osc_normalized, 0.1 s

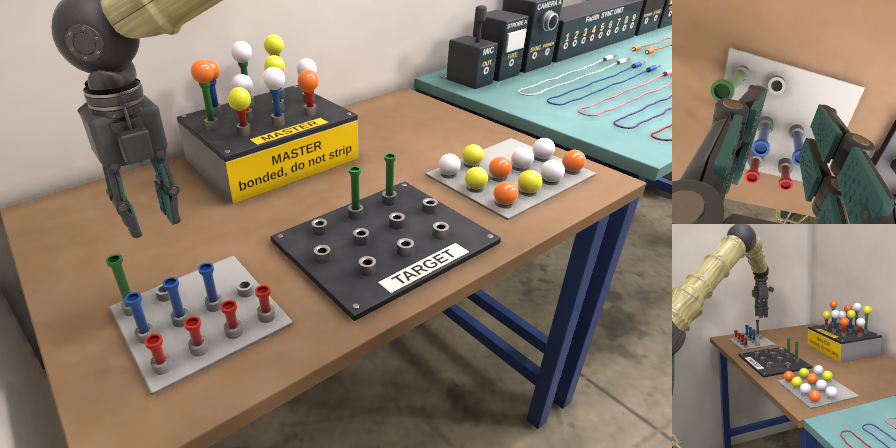R 830 185 147, 0 0 -100, -30 -96 0, 39. Camera 257 476 514, 54 -63 -56, -78 -63 -4

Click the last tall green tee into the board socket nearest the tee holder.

[0.030, 0.088, -0.017, 0.000, 0.000, 0.000, 0.30]
